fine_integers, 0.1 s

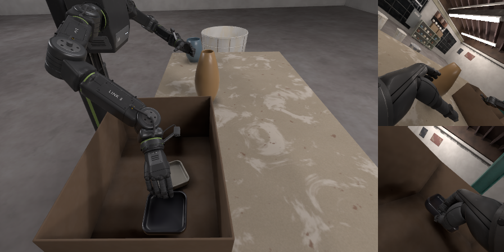R 450 -742 104, 19 -32 -93, 27 -89 36, 0, tips 13 33 103, 17 46 106, 3 43 104, -10 40 102, -23 42 92. L 421 71 215, -11 -99 -9, -99 11 2, 81, tips 13 10 103, 18 -89 104, 3 -89 105, -11 -90 102, -24 -88 86. Camera 543 -1051 572, -8 78 -62, 100 7 -4
45000,-74201,10359,27526,4335,1945,0,1285,3294,10330,1725,4566,10555,321,4290,10419,-957,4000,10187,-2342,4196,9184,42142,7149,21519,12001,-13145,10783,8060,1265,1029,10332,1775,-8899,10427,333,-8948,10526,-1057,-9014,10208,-2365,-8787,8575

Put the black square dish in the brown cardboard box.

44927,-75730,5318,27510,3496,1729,0,1152,6435,8514,1509,1918,8962,422,3305,9813,-883,3424,9952,-2350,4278,9182,42110,7195,21527,11972,-13145,10802,8060,1264,1028,10332,1775,-8898,10428,333,-8947,10526,-1057,-9014,10208,-2365,-8787,8575
